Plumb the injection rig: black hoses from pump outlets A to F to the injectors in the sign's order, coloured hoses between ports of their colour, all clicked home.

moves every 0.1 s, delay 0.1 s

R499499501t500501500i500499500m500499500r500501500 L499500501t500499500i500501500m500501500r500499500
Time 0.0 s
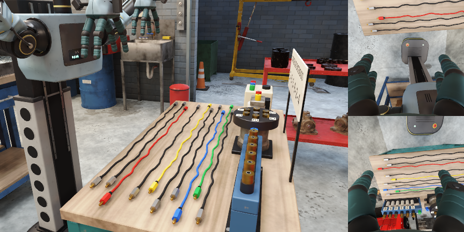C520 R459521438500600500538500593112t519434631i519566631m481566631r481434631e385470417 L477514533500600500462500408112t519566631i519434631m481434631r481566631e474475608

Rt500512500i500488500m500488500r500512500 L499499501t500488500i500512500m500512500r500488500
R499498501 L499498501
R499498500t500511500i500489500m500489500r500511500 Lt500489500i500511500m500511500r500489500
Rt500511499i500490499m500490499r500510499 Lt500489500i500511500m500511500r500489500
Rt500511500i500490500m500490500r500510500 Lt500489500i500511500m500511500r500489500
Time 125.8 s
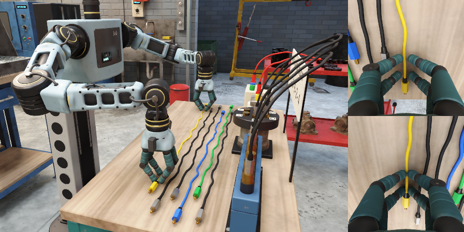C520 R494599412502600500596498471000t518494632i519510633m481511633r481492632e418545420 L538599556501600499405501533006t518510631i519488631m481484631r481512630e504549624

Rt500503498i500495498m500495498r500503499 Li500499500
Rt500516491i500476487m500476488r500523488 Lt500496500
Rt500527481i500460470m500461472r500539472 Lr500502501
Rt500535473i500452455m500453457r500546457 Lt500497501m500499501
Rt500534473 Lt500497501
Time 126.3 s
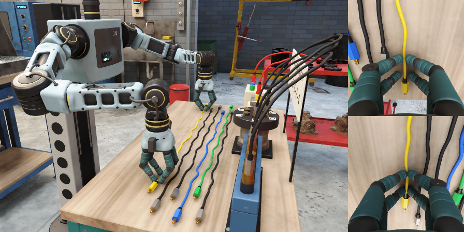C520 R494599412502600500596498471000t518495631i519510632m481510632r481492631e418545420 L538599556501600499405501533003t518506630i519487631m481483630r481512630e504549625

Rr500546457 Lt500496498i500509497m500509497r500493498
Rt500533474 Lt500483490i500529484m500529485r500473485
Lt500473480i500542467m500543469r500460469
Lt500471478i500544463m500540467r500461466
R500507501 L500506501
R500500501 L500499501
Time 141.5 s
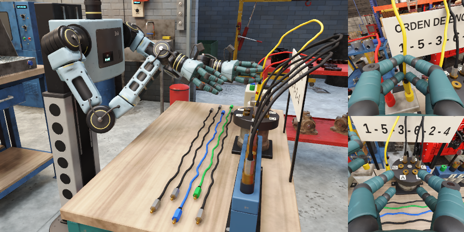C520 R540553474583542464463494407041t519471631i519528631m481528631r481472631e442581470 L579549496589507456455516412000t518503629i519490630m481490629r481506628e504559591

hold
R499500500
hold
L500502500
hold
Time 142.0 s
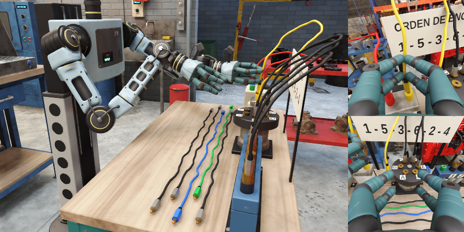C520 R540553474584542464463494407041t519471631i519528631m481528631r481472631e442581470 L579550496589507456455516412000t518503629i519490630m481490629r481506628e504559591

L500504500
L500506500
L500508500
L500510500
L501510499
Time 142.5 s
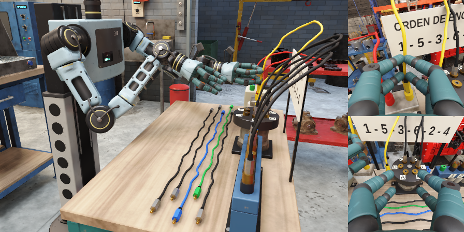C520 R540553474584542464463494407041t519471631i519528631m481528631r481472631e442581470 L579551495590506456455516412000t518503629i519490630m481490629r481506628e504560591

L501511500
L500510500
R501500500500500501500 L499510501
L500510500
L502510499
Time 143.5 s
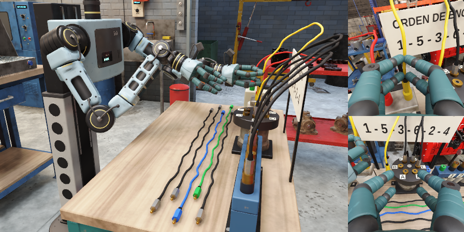C520 R540553474583542464463493407041t519471631i519528631m481528631r481472631e443581470 L579552495589506456455516412000t518503629i519490630m481490628r481506628e503560590

L500506501
L500504500
L499500500
L499497501
L498495501
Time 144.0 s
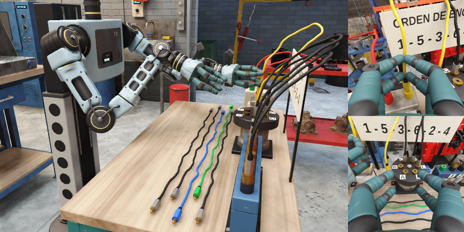C520 R540553474583542464463494407041t519471631i519528631m481528631r481472631e443581470 L579552495589506456455516412000t518503629i519490630m481490628r481506628e502562590

hold
hold
L498497501
hold
hold
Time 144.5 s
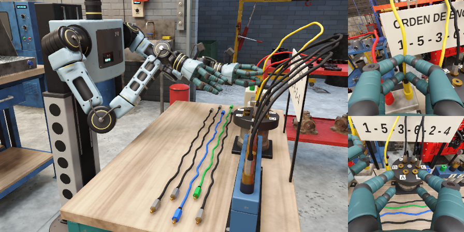C520 R540553474583543464463493407041t519471631i519528631m481528631r481472631e443581470 L579551495589507456455516412000t518503629i519490630m481490628r481507628e502562590

L500497500504500506500
L502496499507500513500
L503495498509500519500
L503495498510500521500
L503496498510501520500e512473485
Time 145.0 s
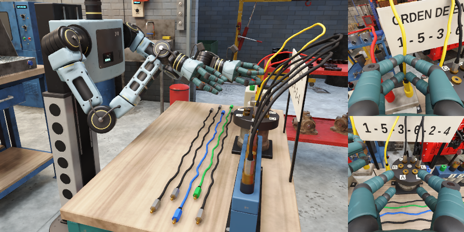C520 R540553474583542464463493407041t519471631i519528631m481528631r481472631e443581470 L580551495588521457454516413000t518503629i519490630m481490628r481507628e504558588

L503497498509501518500t500473479i500542464m500539468r500462467e511473485
L501497498507500514500t500480487i500535476m500532479r500470478
L499497499505500510500t500498497i500513493m500512495r500491495
L494497502503500506500t500512502i500495501m500495502r500508502
L488496506502500504500t500514503i500493502m500493503r500510503
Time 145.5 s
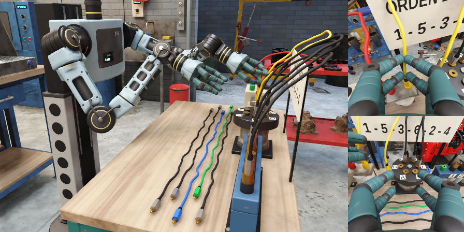C520 R540553474583542464463493407041t519471631i519528631m481528631r481472631e443581470 L581551494580545461450515415000t518503629i519490630m481490629r481507629e508549583

L477495512502500503500t501520502i500485502m500486502r500517502
R497499501 L468495517502500503500t501510501m500491502r500510502
R491497502500498501500 L466493520502501503500t500511500i500484500m500487500r500513500
R484494504501496502500e497501495 L469492521502503503500i500491500m500492500r500508500
R479492503502492505500 L473492523502506505500i500496500e502501524
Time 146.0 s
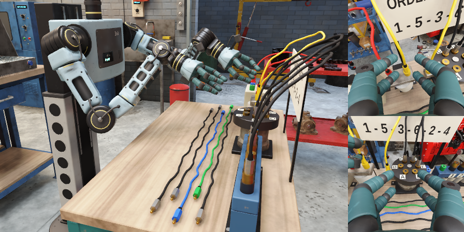C520 R539553474583543465464493407041t519471631i519528631m481528631r481472631e442581470 L572549499577551461448515416032t519524631i519476631m481478631r481522631e508551588

R478492501503488508500 L476493525503509507500
R480492496503485510500 L479494528505512509500
R482494492503483512500 L481496530506514510500
R484495487503482512500 L483498531507515510500
R486497484502482513500 L485500532507515510500
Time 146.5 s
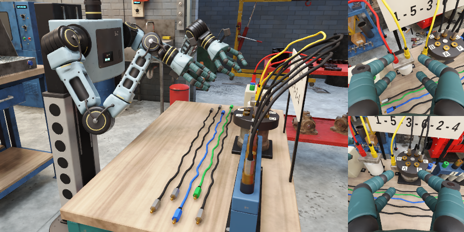C520 R532551475583551479479494402041t519471631i519528631m481528631r481472631e441581466 L562546508567559455437513423041t518528631i519471631m481472631r481528631e509551599

R488499480501482513500 L487502533507515510500
R490501477501482513500 L488503534508515510500
R492503475500482513500 L490504534509515509500
R493504474499482513500e505484472 L491505534509514509500
R494505474498482513500e502480465 L493507534509514508500
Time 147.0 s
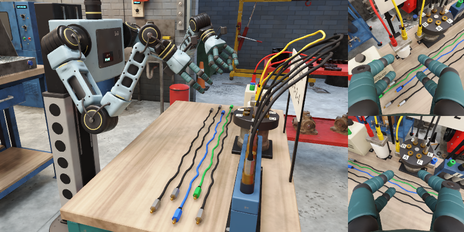C520 R526551466573568504510495401041t519471631i519528631m481528631r481472631e444577460 L555547524545573449419510443041t518529631i519472631m481472631r481528631e508550611

R494506473498482513500e498477461 L494508534509514508500
R493507474497482512500e496476463 L495509534510515507500
R493508474497482512500e495476465 L496509534510515507500
R491509475496482512500e494475468 L498510534511514506500
R490510476495483512500e493475470 L498511533511514506500
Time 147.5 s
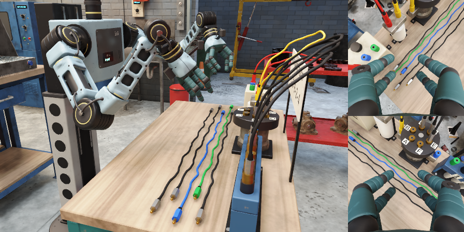C520 R523554455555581519538496407041t519471631i519528631m481528631r481472631e443568445 L553551538526584452407508463041t518529631i519472631m481472631r481528631e507547619

R489510477494483511500e492475473 L499512532511514505500
R488511477494482511500e492475475 L499513532511514505500
R487511478494482511500e492475478 L500514532511514504500
R486512479493482510500e492476480 L500515531512514504500
R486513480492483510500e492478483 L500516530512514503500e499489510
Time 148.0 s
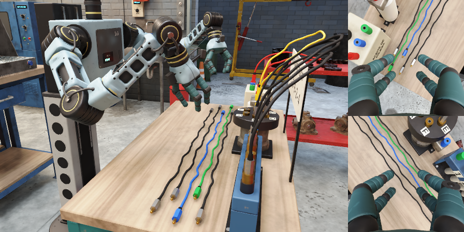C520 R519559446536590524559498419041t519471631i519528631m481528631r481472631e440557433 L552555551512591461402505482041t518529631i519472631m481472631r481528631e506545624

R486514481491482509500e493479485 L501517529512514502500e499487511
R486516482490482509500e494481487 L501518529512513502500e499487511
R487517483490482508500e494482489 L502519528512513501500e499489509
R489518484490483508500e496484491 L502520527512513501500e499490508
R491519485490483507500e497485493 L502522524512514500500e498493506
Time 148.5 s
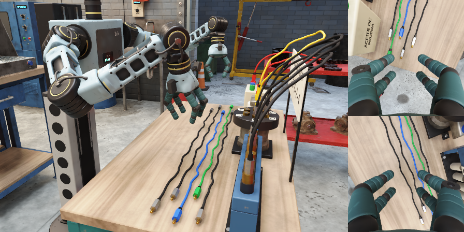C520 R512566437515597518580499441041t519471631i519528631m481528631r481472631e436548426 L553564565501598478400502506041t518529631i519472631m481472631r481528631e505540629

R493520488489483506500e499488495 L502523521512514499500
R494520491489483506500e500488496 L501523516511514499500
R496517494489485505500e501490497 L500521511510512498500
R498514497491487503500e502493498 L499518506508509498500
R499509499 L499512503505506499500
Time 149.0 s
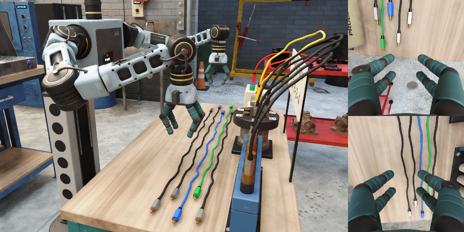C520 R509575431502600505593500463041t519471631i519528631m481528631r481472631e435542423 L554574574499600495404500526041t518529631i519472631m481472631r481528631e504539631

R499504500498496501500
L499501500501501500500
hold
hold
hold
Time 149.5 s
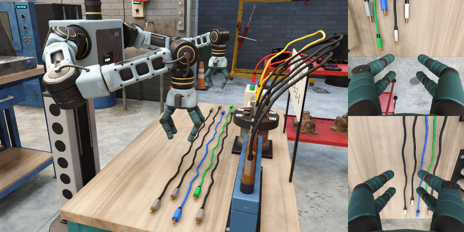C520 R509577431500600500595500470041t519471631i519528631m481528631r481472631e435541423 L554577575500600500405500531041t518529631i519472631m481472631r481528631e504540630

hold
hold
R499499501
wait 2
B500496500
B500485500
B499470500
B499456500
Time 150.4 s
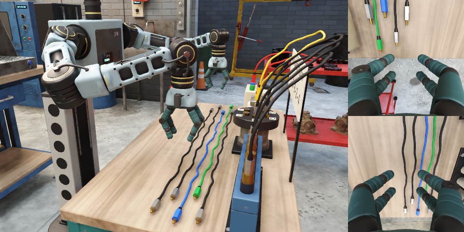C520 R509577429500600499595500470041t519471631i519528631m481528631r481472631e435541421 L553578572499600499405500531041t518529631i519472631m481472631r481528631e504540628

B499446500
B499442500
B499444501
B499452501
B500464500
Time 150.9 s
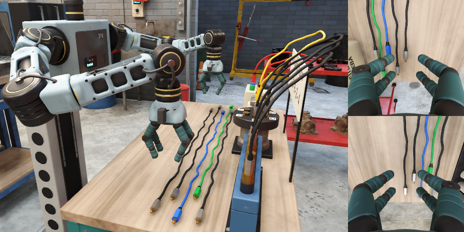C520 R500577403500600500595500470041t519471631i519528631m481528631r481472631e426541396 L545577547500600500405500531041t518529631i519472631m481472631r481528631e495540604

B500480500
hold
hold
hold
hold
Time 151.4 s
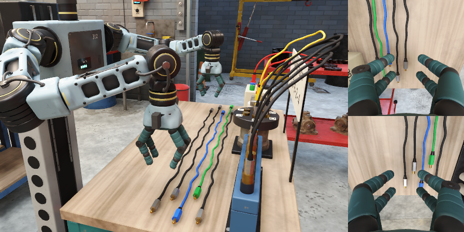C520 R498577395500600500595500470041t519471631i519528631m481528631r481472631e424541387 L542577539500600500405500531041t518529631i519472631m481472631r481528631e492540594

hold
hold
hold
hold
R499506501t500506500i500494500m500493500r500506500 L499506501t500494500i500506500m500506500r500494500
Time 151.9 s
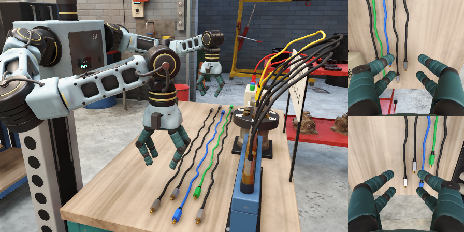C520 R497577395500600500595500470041t519471631i519528631m481528631r481472631e423541387 L542577538500600500405500531041t518529631i519472631m481472631r481528631e492540594

R498513500500499500500t500512500i500488500m500487500r500512500 L499513500t500488500i500512500m500512500r500488500
R497520500500498500500t500512500i500488500m500487500r500512500 L499520500t500488500i500512500m500512500r500488500
R497522500500498500500t500504499i500494499m500494499r500506499 L500523500500499499500t500496499i500505499m500506499r500494499
R497523501500498500500t500515495i500478491m500478491r500523491 L499524501t500485494i500522491m500522491r500478491
R497524501500498500500t500506498i500491497m500491497r500509497 L499524500t500496499i500506498m500507498r500494498
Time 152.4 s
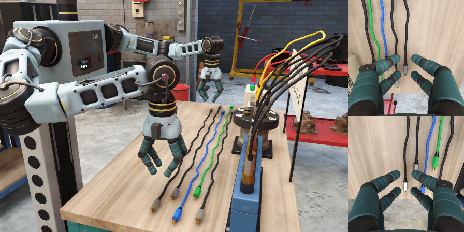C520 R497584395500600500596500472018t519483631i519517631m481516631r481483631e422543387 L542584538500600500405500531018t518517631i519483631m481483631r481517631e491542594

R497524500500498499500t500517493i500476488m500476487r500524488 L499524500t500485494i500522489m500522489r500478489
R497523500500498499500t500499501i500501502m500500501r500500501 L499524500t500504503i500494504m500493504r500506504
R498521500t500509497i500487495m500485493r500515493 L499522500t500495498i500508497m500510496r500490496
R498519501500499500500t500494503i500509505m500508504r500493504 L499520501t500506503i500492505m500493504r500507504
R499516501i500510504m500509503r500492503 L499517501t500504502i500493503
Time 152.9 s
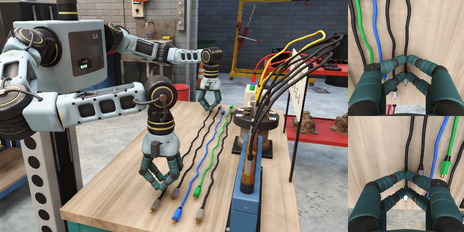C520 R496594395500600500597500474000t519492628i519504627m481505628r481494628e420546387 L542594538500600500405500530000t518508628i519495627m481494628r481506628e490545595

R499516500 L499516501m500493503
R499515500 L499515501m500496501
R499515500m500502501 L499515501i500498501
R499510501i500501500 L499513501
Rt500504501i500496501m500496501r500503501 Lt500497501i500504501m500504501r500496501
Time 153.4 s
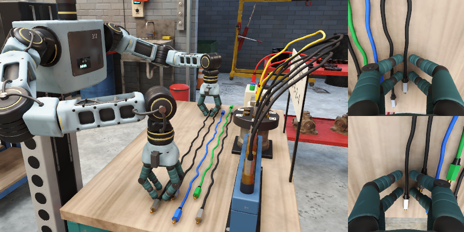C520 R496599395501600500597499475010t519487630i519514631m481514631r481487630e420548388 L542599538501600500405501530009t518512630i519487631m481487631r481512630e489547594

Rt500503501 Lr500497501
Rt500504501i500495500r500503501 Lt500497501
R501511500t500505500i500494500m500494500r500505500 L501513500t500495500i500506500m500506500r500495500
Rt500506500i500494500r500505500 Lt500494500i500507499m500507499r500495500
Rt500506500i500494500m500493499r500505500 Lt500495500m500507499r500495500
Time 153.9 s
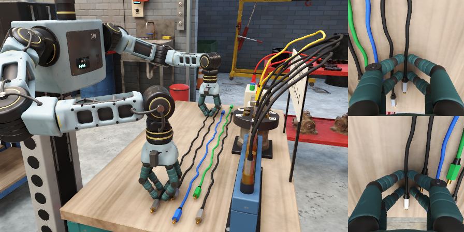C520 R496599395502600500597498475001t519491631i519509631m481514632r481491631e420548388 L542599538502600499405502531002t518509631i519490632m481488632r481509631e489547594

Rt500506500i500494499m500493499r500505500 L500513500501499502500t500494500i500507499m500507499r500494500
Rt500507499i500493499m500493499r500506500 L500514500t500494500m500508499
Rt500507499i500492499m500492499r500506500 Lt500493499i500508499r500493499
Rt500505499i500493499r500507499 Li500509498m500509498
Rt500505498i500494498m500494498r500505498 Lt500490495i500515493m500516493r500486493
Rt500518490i500474485m500474486r500524486 L501515500t500477486i500534478m500535478r500468478
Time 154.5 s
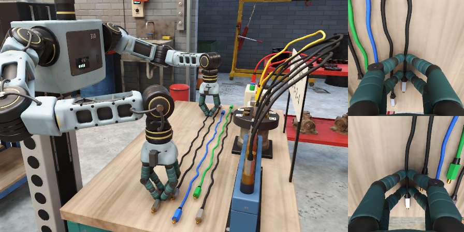C520 R495599395502600500597498475000t519494633i519509633m481512633r481494633e420548388 L542599539502600499405502530000t518506633i519490633m481488633r481507633e489547594

Rt500530480i500458468m500458469r500540468 Lt500467475i500547459m500548460r500455459
Rt500537471i500451452m500450454r500548453 Lt500465472i500549453m500550454r500452453
R501508500r500547453 L500510500
R501501500t500535472 L500503500
R501490500i500451453 L500493500
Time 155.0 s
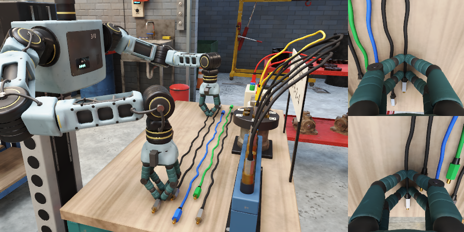C520 R496599395502600500597498475000t519495632i519508633m481512633r481494632e420548388 L542599538502600500404502529000t518504631i519491632m481489633r481507632e489547594

R500478500 L500480500
R499472500 L499474501
R497479501 L497478501
R497490501
hold
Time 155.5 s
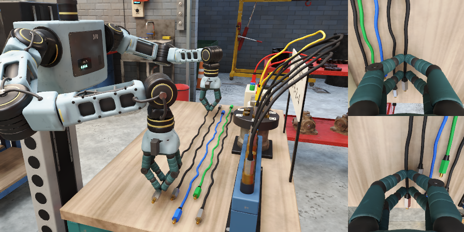C520 R496592395500600500597500475000t519495632i519508633m481512633r481494632e420546387 L542592538500600500405500530000t518504631i519491632m481489633r481506632e490545595

hold
hold
L499500501
hold
hold
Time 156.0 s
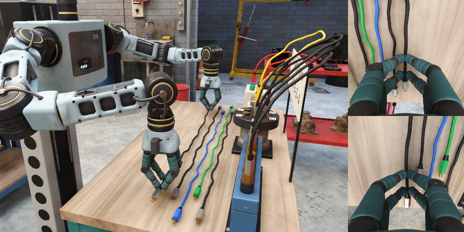C520 R496591395500600500597500475000t519495632i519508633m481512633r481494632e420546387 L542592538500600500405500530000t518504631i519491632m481489633r481506632e490545594

L500501501
hold
hold
hold
R498494500502502499500 L497493501498499500500
R497488500505505498500 L496485501495498501500
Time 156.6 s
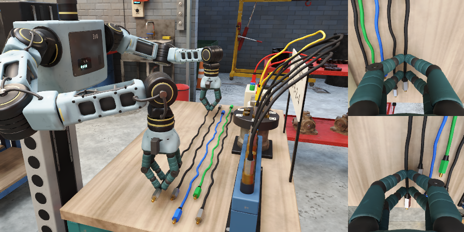C520 R496591395500600500597500475000t519495632i519508633m481512633r481494632e420546387 L542592538500600500405500530000t518504631i519491632m481489633r481506632e490545594

R497481500509508497500 L494477502491496502500
R497478500512511496500 L494473501488495503500
R498475499514513495500 L494470500486494503500e495490513
R499473499515515494500 L494468498485493504500
R500472498515516493500 L494466496484492503500
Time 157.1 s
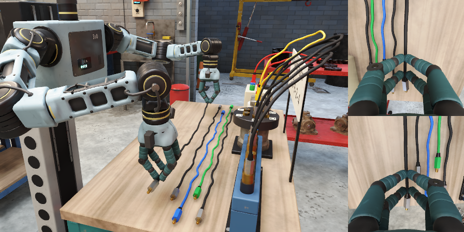C520 R496585395505599511594500465000t519495632i519508633m481512633r481494632e417544386 L541584539498599489403501525000t518504631i519491632m481489633r481506632e488543599

R502471498515517492500 L494466494483492503500
R503471497515517491500e486492494 L494467492483492502500
R505472497514517490500 L495468491483491502500
R506472497514516490500 L496468488484491501500
R507472497513516489500 L497469486484491501500
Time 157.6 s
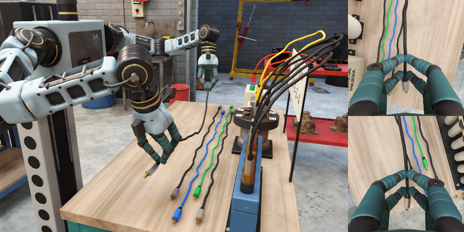C520 R497572394523592531581500441000t519495632i519508633m481512633r481494632e411541383 L538569535497593463401501512000t518504631i519491632m481489633r481507632e485540604

R508471497512516489500 L497470483484491500500
R509472496511517488500 L498472482484491500500
R509472496511517488500 L498473480484490499500
R510473496510517487500 L499475478485490498500
R510473496509516487500 L500477476485490497500
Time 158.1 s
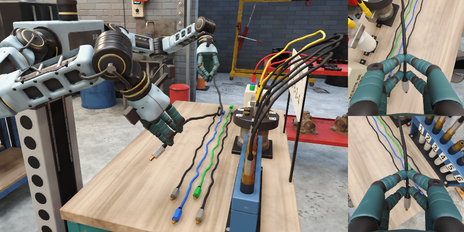C520 R502559393546580538564500423000t519495632i519508633m481512633r481494632e404539382 L538556527503582443400502497000t518504631i519491632m481489633r481507632e483539607

R511473497508516487500 L502479475485490497500
R512474496507516487500 L503480474485490497500
R513475496507516487500 L504482472486490496500
R514477495506516486500 L505484471486489496500
R514479495505516486500 L506485470487489495500
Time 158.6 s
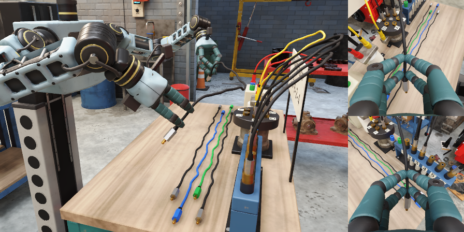C520 R507549391567566533545500411000t519495632i519508633m481512633r481494632e398537381 L539547517515569429402503483000t518504631i519491632m481489633r481507632e483541606

R515481494504516486500 L506487470487488495500
R515483495504515486500 L507489470487488494500
R516485494503515486500 L508492470487488494500e505509489
R516489494502515486500 L509494469488488494500e506510486
R517492493502515487500 L510495468489488493500
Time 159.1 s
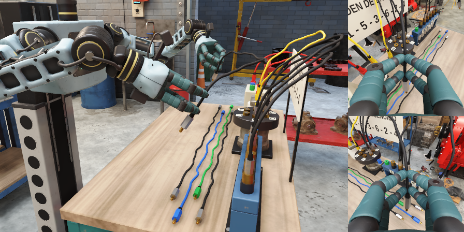C520 R515539387586547518520500402000t519495632i519508633m481512633r481494632e394535381 L543541502534551421407505464000t518504631i519491632m481489633r481507632e484545603

R516495494501515487500 L511497469489488493500
R516498494501515487500 L512499469490487492500
R516500494500515487500 L513501469490487492500
R516502494499515487500 L515503470491487492500
R516504493498515487500 L516505470491486492500
